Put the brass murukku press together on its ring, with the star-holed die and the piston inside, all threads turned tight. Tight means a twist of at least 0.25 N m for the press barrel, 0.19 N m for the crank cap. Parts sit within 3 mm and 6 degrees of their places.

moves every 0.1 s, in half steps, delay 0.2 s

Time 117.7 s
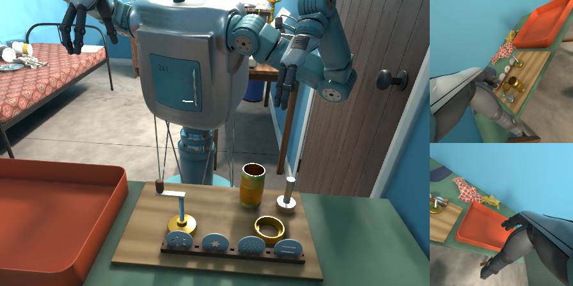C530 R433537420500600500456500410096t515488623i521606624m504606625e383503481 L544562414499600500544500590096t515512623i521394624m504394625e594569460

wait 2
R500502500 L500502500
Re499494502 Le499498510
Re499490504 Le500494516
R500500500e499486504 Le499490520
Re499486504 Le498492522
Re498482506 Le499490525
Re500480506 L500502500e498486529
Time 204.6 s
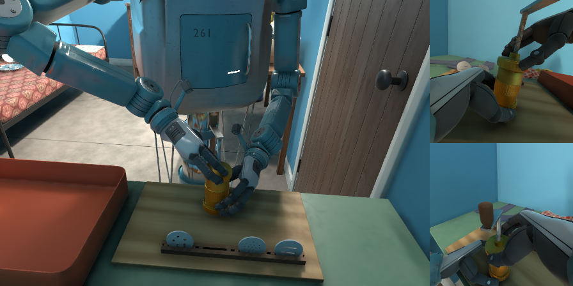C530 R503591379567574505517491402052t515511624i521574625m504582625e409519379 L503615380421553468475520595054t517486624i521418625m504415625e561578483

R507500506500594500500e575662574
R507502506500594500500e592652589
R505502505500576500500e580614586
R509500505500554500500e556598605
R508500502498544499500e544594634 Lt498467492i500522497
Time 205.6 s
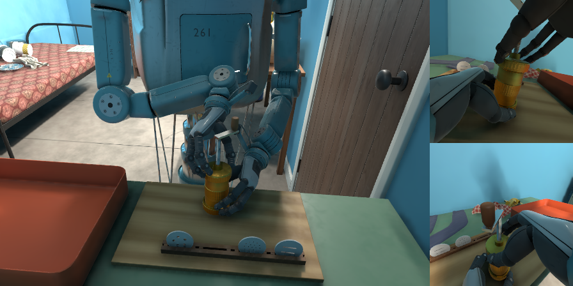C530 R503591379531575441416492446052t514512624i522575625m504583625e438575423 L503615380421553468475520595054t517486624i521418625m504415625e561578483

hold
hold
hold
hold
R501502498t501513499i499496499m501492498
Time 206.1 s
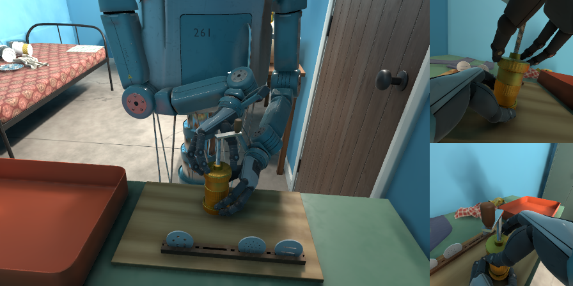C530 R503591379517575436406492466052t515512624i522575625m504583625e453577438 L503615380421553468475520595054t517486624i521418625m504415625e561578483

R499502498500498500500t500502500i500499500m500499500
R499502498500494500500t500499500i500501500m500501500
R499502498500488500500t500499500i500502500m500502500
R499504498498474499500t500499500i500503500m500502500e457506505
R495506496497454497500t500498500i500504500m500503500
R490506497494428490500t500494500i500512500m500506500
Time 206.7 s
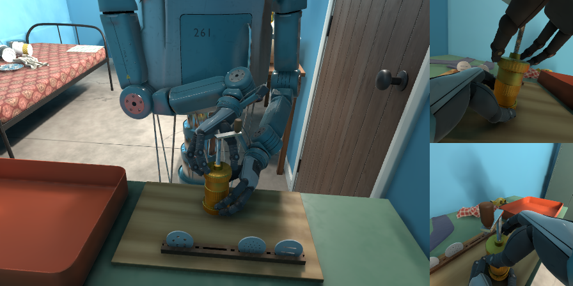C530 R503591379520575436408492462055t515509624i522575625m504584626e450577437 L503615380421553468474520595054t517486624i521418625m504415625e561578483

R489508495494406486500i499515500m500504500
R489510495495396482500i499514500m500501500e298442428
R491506495497392481500t500501500i499504500
R491504494500394484500i500498500
R496500493504398486500e387368388
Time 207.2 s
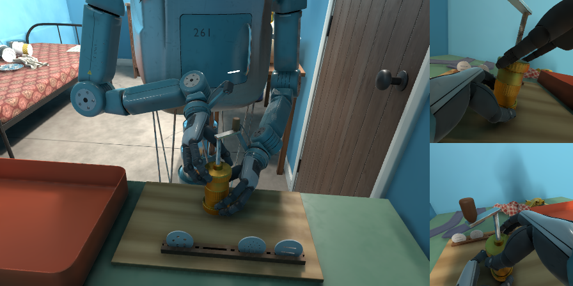C530 R503593378560568459449494414071t515504624i521590625m504589626e416573431 L503615380421553468474520595054t517486624i521418625m504415625e561578483

R496498493505416491500e439372382
R496498491503434497500
R496500491502444499500
R500500492502444501500 Lt500467492i499522496m500513498
R503498490500432500500
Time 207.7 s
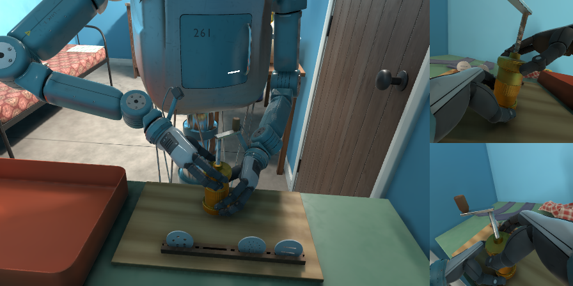C530 R503593379577562518525497403068t515505624i521588625m504588626e391544404 L503615380421553468475520595054t517486624i521418625m504415625e561578483

R505498489500420500500e551450433
R505500489500410500500e571482445
R508504492501404504500e594510451
R512498493499402502500e619528458
R513500497499402502500e647532463
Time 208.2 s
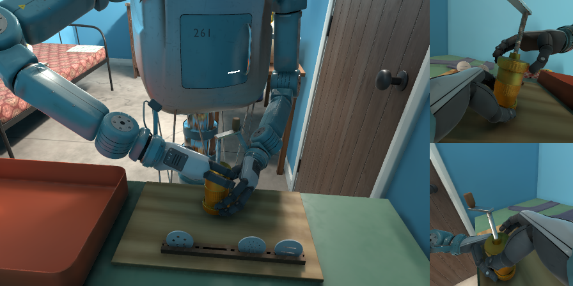C530 R503593378552561560577496437068t515505624i521588625m504588626e401530386 L503615380421553468475520595054t517486624i521418625m503415625e561578483

R510500501502410501500
R510500503502424501500
R506498502500448500500
R503498503500476500500
R499500502
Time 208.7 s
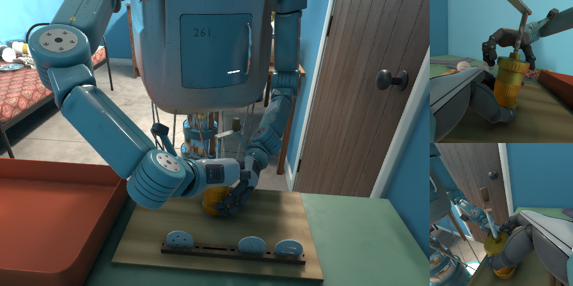C530 R503593378493561579599497512068t515505624i521588625m504588626e437536378 L503615380422553468475520595054t517486624i521418625m503415625e561578483

hold
hold
Rt500503500i500496500m500497500
R500500500500502500500t500505500i500494500m500495500
R498500499500506500500t500505500i500494500
R498500499500514500500t500505500i500495500m500495500
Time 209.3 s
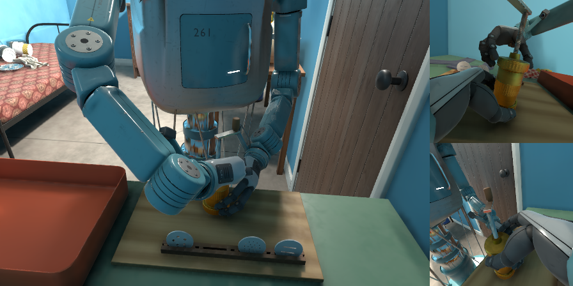C530 R503593378484561577598497522067t515506624i521587625m504588626e443536378 L503615380421553468475520595054t517486624i521418625m503415625e561578483

R496502499500528500500t500506500m500498499
R494502500500546500500t501520498i499487499m501494499
R489502501500572500500t502534494i499479497m501490498
R487500503500592500500t502537492i499477496m500489498
R486500505500600500500t502535492i499477496m500488497
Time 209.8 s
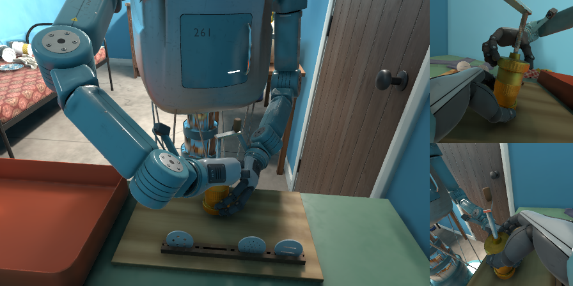C530 R503593378499562579600498503058t515510624i521583625m504583625e431536379 L503615380421553468475520595054t517486624i521418625m503415625e561578483

R488502505500598500500t502530494i499479497m500489498
R492502506499590498500t502527495i499482497m500490498
R496500507499582498500t502524497i499484498m500492499
R498498508501580498500t501519498i499487499m500494499e489464489
R498498508501582498500t501517498i500489499e502504499
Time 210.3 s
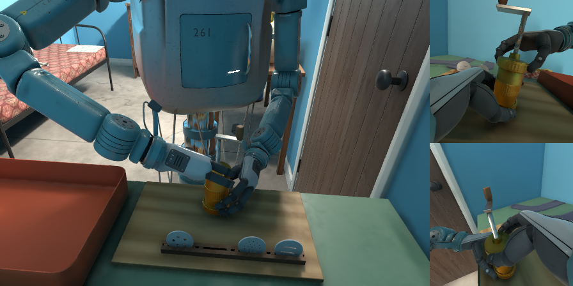C530 R503593378557562554570497429056t516511624i521582625m504582625e398533390 L503615380421553468475520595054t517486624i521418625m503415625e561578483

R497500510500586500500t502516499i500490500m501495500e508556523
R501500513498590501500i500490499e524604548
R501502513499594502500t502520498i500487499m501494499e552630560
R503502513500598500500t503523497i500486498m500493499
R509500513498602499500t502524497
